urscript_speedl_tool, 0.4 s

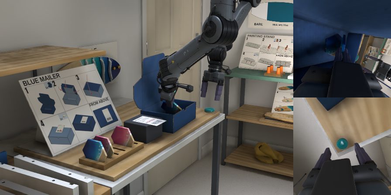R 306 495 1899, -16 98 -14, -65 0 76, 78. L 102 483 1733, 7 76 65, 39 -62 68, 7. Base. Camera 589, 0 25 97, 100 1 0

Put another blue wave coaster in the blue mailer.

speedl(in_tool([0.000, 0.000, 0.000, 0.00, 0.00, 0.00]), a=5) # right
rq_move(44) # right
speedl(in_tool([-0.003, -0.001, 0.005, 0.00, 0.00, 0.00]), a=5) # left
rq_move(92) # left
set_base([0.000, 0.000, 0.000])
